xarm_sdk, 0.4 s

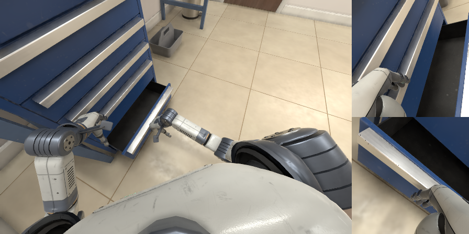R 354 -19 172, -16 -15 -98, 69 69 -22, 96, tips 15 -12 123, 21 106 124, 3 105 126, -13 107 122, -28 104 102. L 359 191 378, 0 0 -100, -100 0 0, 96, tips 15 12 123, 21 -106 124, 4 -106 125, -13 -107 122, -28 -104 102. Camera 100 -21 824, 44 -16 -89, -34 -94 0
right.set_servo_cartesian([354.4, -18.5, 171.7, -167.3, -0.4, 135.2])
right.set_gripper_position(850)
right.move_thumb(15.0, -12.0, 123.1)
right.move_index(21.1, 105.7, 124.2)
right.move_middle(3.4, 104.9, 125.6)
right.move_ring(-12.5, 106.7, 121.6)
right.move_little(-28.2, 104.4, 102.2)
left.set_servo_cartesian([358.7, 190.9, 378.3, 180.0, 0.0, -90.0])
left.set_gripper_position(850)
left.move_thumb(15.0, 12.0, 123.1)
left.move_index(21.1, -105.7, 124.2)
left.move_middle(4.0, -106.2, 125.3)
left.move_ring(-12.6, -106.9, 121.5)
left.move_little(-28.2, -104.4, 102.2)

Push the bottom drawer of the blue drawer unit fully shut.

right.set_servo_cartesian([414.3, 43.4, 172.2, -168.3, -0.8, 135.7])
right.move_thumb(14.9, -12.0, 123.1)
right.move_middle(4.2, 110.9, 123.6)
left.set_servo_cartesian([358.8, 190.9, 378.4, 180.0, 0.0, -90.0])
